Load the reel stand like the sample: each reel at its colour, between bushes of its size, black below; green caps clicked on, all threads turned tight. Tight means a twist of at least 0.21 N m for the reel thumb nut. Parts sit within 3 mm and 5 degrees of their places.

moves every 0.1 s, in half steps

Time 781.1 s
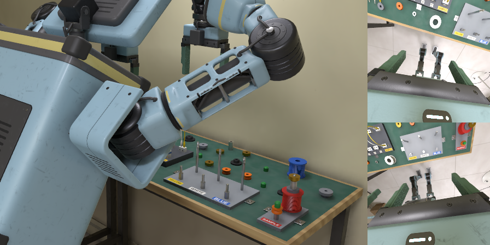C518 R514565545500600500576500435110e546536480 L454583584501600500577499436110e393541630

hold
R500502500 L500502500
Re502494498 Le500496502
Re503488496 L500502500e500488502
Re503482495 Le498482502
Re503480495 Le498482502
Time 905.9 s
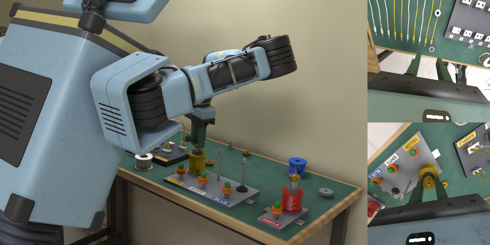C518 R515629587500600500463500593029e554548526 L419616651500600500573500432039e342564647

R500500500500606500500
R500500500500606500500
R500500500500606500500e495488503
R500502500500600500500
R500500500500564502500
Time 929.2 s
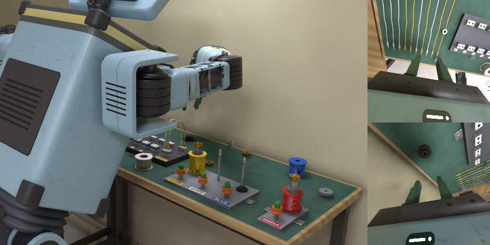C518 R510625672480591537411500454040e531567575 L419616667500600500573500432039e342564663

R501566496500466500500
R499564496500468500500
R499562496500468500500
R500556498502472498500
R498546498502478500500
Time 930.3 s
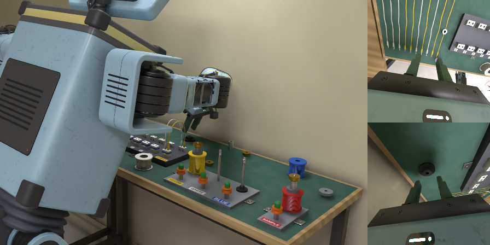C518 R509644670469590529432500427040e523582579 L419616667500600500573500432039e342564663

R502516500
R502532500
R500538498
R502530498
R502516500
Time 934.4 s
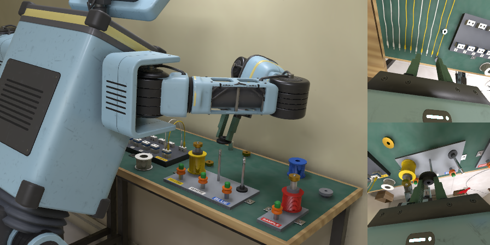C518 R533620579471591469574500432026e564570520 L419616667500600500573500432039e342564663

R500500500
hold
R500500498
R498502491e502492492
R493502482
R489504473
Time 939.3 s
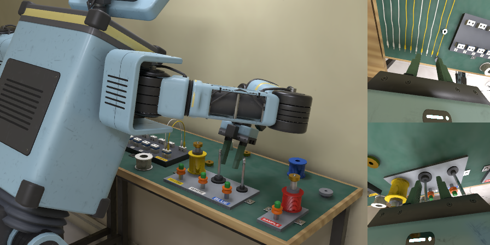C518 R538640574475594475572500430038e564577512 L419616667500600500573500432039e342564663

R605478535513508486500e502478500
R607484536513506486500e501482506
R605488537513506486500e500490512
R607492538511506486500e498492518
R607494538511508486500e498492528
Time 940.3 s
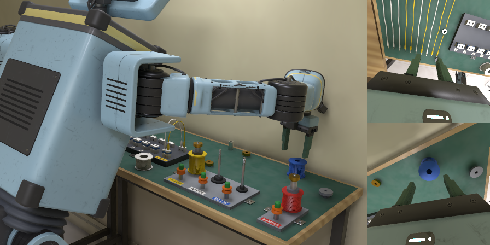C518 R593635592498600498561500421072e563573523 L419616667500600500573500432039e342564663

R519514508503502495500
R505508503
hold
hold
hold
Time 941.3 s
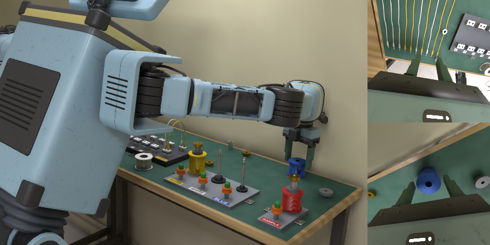C518 R596645592500600499560500420072e562577525 L419616667500600500573500432039e342564663

R498524500
R500510500
R500504500
hold
R500500500502500500460
R500500500502500500460
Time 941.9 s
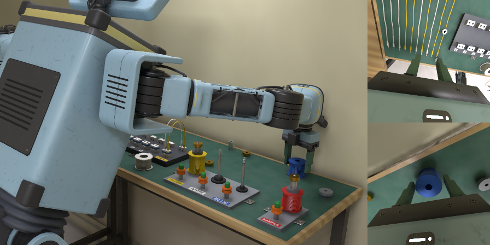C518 R596648593500600500560500420069e562579525 L419616667500600500573500432039e342564663

R500500500500500500460
R500500500500500500460
R500500502500500500490
R500500500500500500490
R500500500500500500490
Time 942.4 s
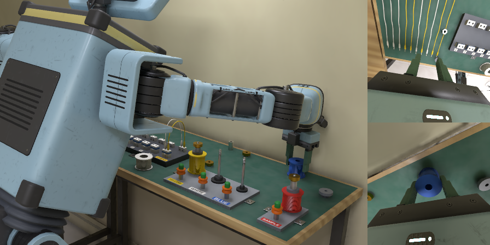C518 R596648593500600500560500420056e562579525 L419616667500600500573500432039e342564663

R500500500
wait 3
R496482497
R489462492500502500500
R470442476500506500500
R447432457500508500500
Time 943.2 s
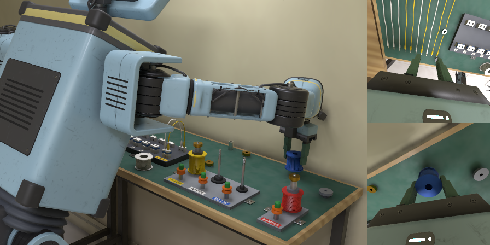C518 R591639589500600500558500419056e563576520 L419616667500600500573500432039e342564663

R431432446500508500500
R424438440500508502500e505468422
R422446440500508502500
R421448437500510502500
R419450435500510502500
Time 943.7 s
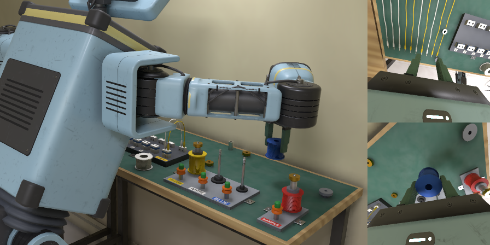C518 R571624574500600501551500414056e564569498 L419616667500600500573500432039e342564663

R421454435498508502500
R428462443498508500500
R438470453500506500500
R456484467500506502500
R474496478
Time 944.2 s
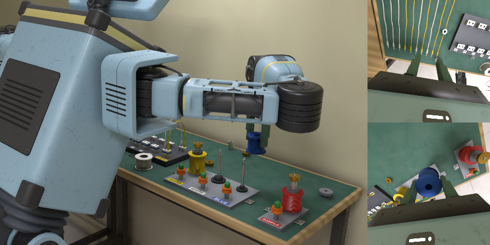C518 R555616561500600500546500411056e561566485 L419616667500600500573500432039e342564663

R488500489
hold
hold
hold
R487502493e498494491
R474508487e496492487
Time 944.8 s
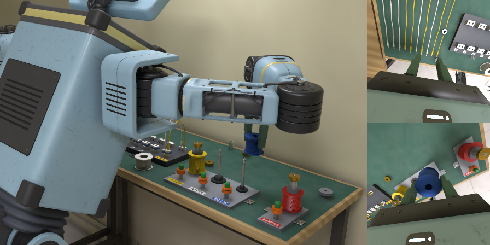C518 R553616560500600500546500411056e561566484 L419616667500600500573500432039e342564663

R467518483e496502489
R467530483e497512485
R480542490
R491564494
R493596496
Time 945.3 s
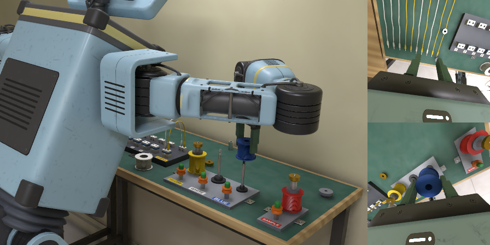C518 R548619558503600501546500411056e560567481 L419616667500600500573500432039e342564663

R505502503500500500500
hold
hold
hold
hold
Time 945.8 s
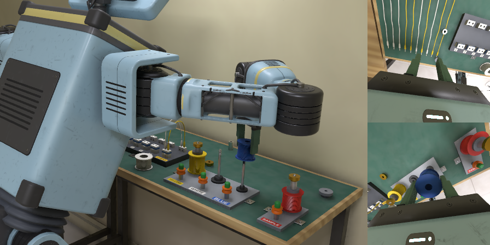C518 R548620558502600501546500411056e560567482 L419616667500600500573500432039e342564663

R498486498
R499478496
R511480504
R528490514
R531496516
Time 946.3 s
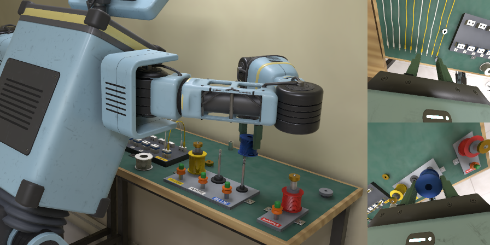C518 R551616559502600501546500411056e560566482 L419616667500600500573500432039e342564663

R524498513
R513496507
hold
hold
R500500500
R498500500
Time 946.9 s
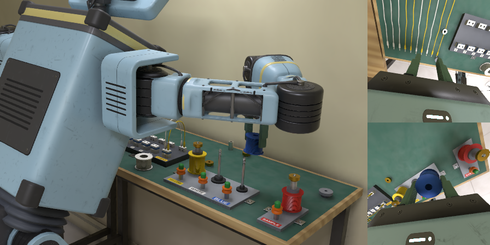C518 R554616561503600502546500411056e561566483 L419616667500600500573500432039e342564663

R487502493503500496500
R474506489504500493500
R466516485504500491500
R466528485506500491500
R480544490
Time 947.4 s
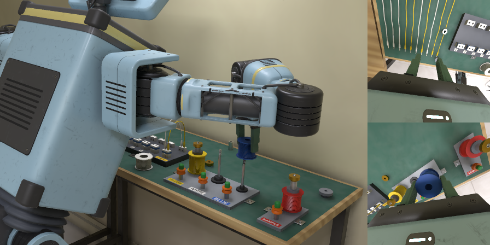C518 R548620558509599505546500411056e560567480 L419616667500600500573500432039e342564663

R493556495
R500568500e500516502
R500572500e500514508
R500562500
R498548500
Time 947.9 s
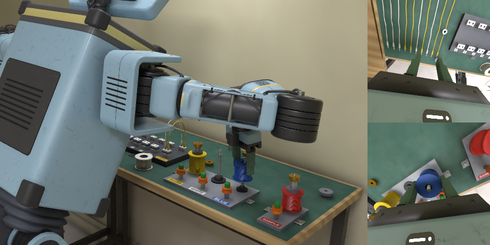C518 R547637557509599505546500411056e560572480 L419616667500600500573500432039e342564663

R500530500
R500522500
R500518500
R500516500
R500508500
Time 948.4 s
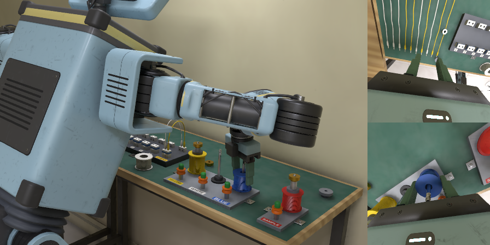C518 R547643557509599505546500411056e560574481 L419616667500600500573500432039e342564663

hold
hold
R498502500500500500513
hold
R500500500
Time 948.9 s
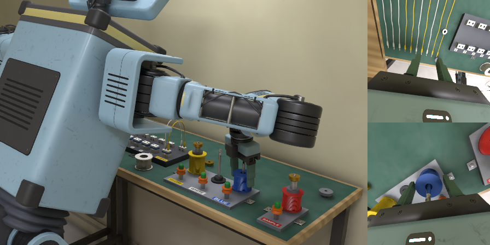C518 R547644557509599506546501411069e560574481 L419616667500600500573500432039e342564663

hold
R500490500
R500472500
R500444500
R502416500
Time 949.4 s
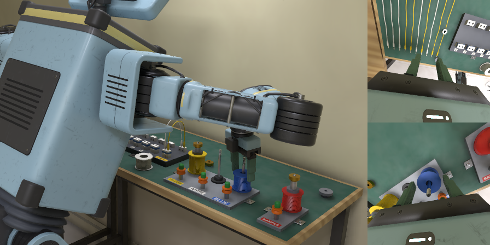C518 R547638557509599506546501411069e560573480 L419616667500600500573500432039e342564663

R489408506498500500500
R462418519498500502500
R436444534497500504500e518478565
R415474546497500504500e520484592
R404496552497500504503
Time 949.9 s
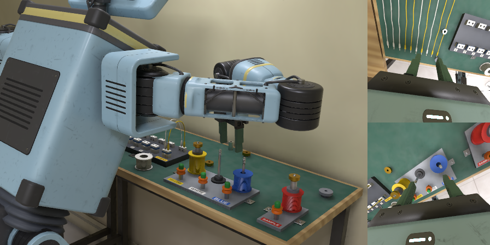C518 R537620563508600505546500411069e563567492 L419616667500600500573500432039e342563663

R402508552497500504500
R402512552499500504500
R402514552499500504500e492508623
R402516552499500504500e481506625
R402516552499500504500
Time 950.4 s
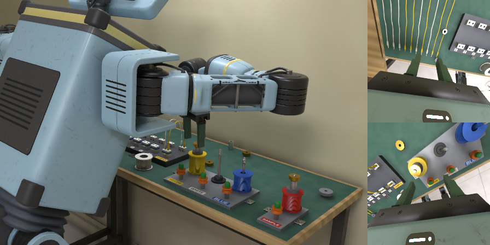C518 R509623578506600502546500411072e562569526 L419616667500600500573500432039e342564663

R404518552499500504500
R404522552499500504500
R404526552499500506500
R406532551
R416538544499498504500e442524578
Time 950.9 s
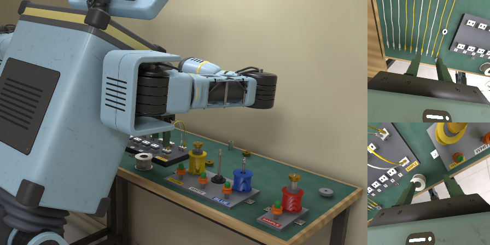C518 R483630593502600501545500411072e549575555 L419616667500600500573500432039e342564663

R429544537499498504500
R452542525
R477534512500500502500
R493520505
hold
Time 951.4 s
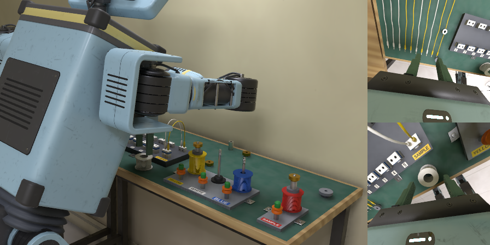C518 R472639599501600500546500411072e540581565 L419616667500600500573500432039e342564663

R500502500
hold
hold
R500510500
R500524500
R500534500
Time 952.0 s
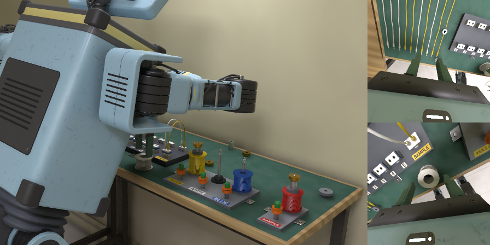C518 R472642599500600500546500411072e540582564 L419616667500600500573500432039e342564663

R500538500
R500532500
R500522500
hold
R500504500
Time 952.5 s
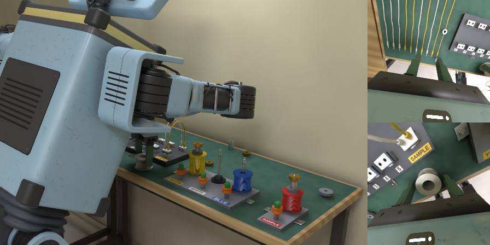C518 R472649599500600500546500411072e540586564 L419616667500600500573500432039e342564663

R500500500500500500460
R500500500500500500460
R500500500500500500460
R500500500500500500460
R500500500500500500490
R500500500500500500490
R500500500500500500490
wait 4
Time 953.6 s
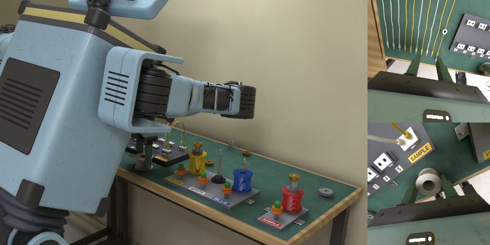C518 R472649599500600500546500411056e540586564 L419616667500600500573500432039e342564663

R500484500
R502464500
R511438498
R522418494
R539412487
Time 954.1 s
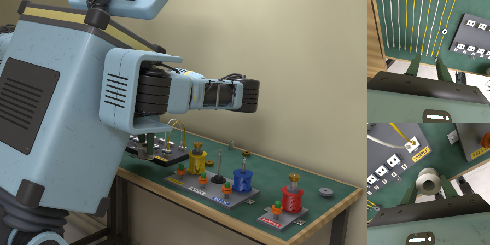C518 R474637598500600500546500411056e542579563 L419616667500600500573500432039e342564663

R555418482
R569430479
R580442477
R587456474
R591466473
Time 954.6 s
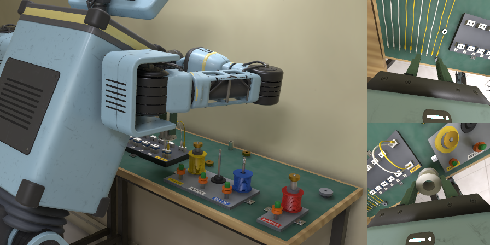C518 R493619592500600500546500411056e555569547 L419616667500600500573500432039e342564663

R595472472e540480410
R597476472e535482407
R597482472e529490408
R593490472e522496413
R580502475
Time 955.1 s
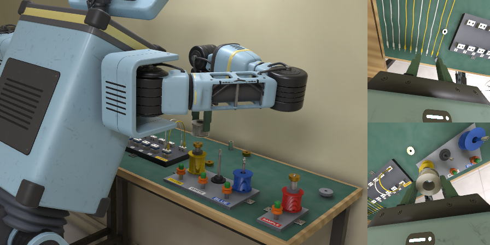C518 R518614584499600500546500411056e563566522 L419616667500600500573500432039e342564663

R565512480
R539520489
R517518495
R504510499
R500504500
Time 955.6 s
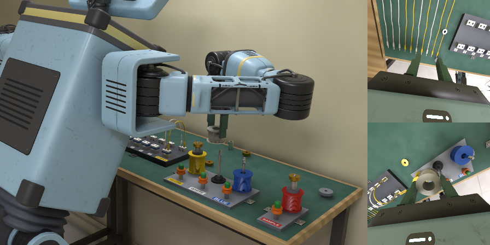C518 R528617581500600500546500411056e564568514 L419616667500600500573500432039e342564663

hold
hold
R505502485
R508504469
R513512458
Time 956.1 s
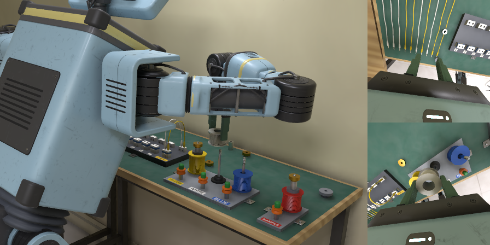C518 R529618577500600500546500411056e564569510 L419616667500600500573500432039e342564663

R513522456
R510540471
R504554491
R500568500
R500574500e498524498
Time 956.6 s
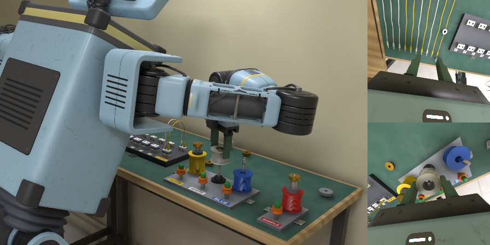C518 R531632572500600500546500411056e564574503 L419616667500600500573500432039e342564663

R498566500e498522500
R500550500
R500534500
R500524500
R500518500
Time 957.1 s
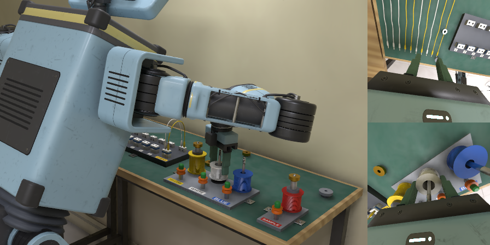C518 R531643572500600500546500411056e563579503 L419616667500600500573500432039e342564663

R500516500
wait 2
R500500500
hold
R500500500500500500512
hold
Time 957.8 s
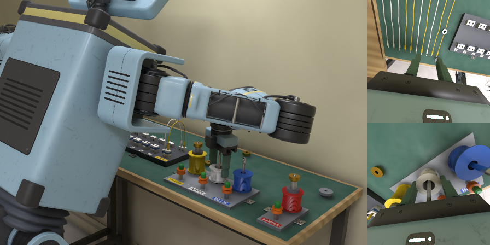C518 R531645572500600500546500411062e563580503 L419616667500600500573500432039e342564663

hold
hold
R500498500
R500484500
R500464500
R506436499
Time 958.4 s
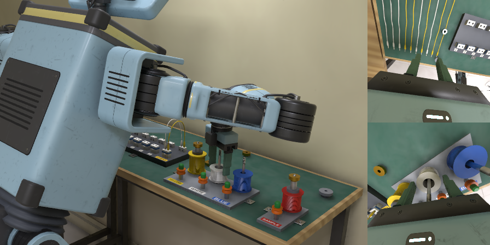C518 R531641572500600500546500411068e563579503 L419616667500600500573500432039e342564663

R517416497500500500486
R538416491
R562428486
R583452482
R595474482e494480456
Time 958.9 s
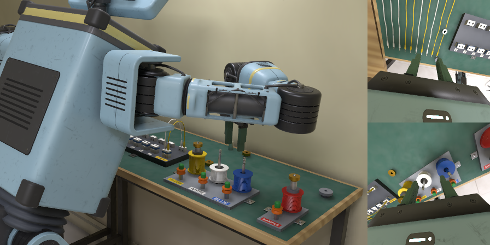C518 R543622569500600500546500411054e563570495 L419616667500600500573500432039e342564663

R602496481
R602508481
R600520479
R600524479
R600528481
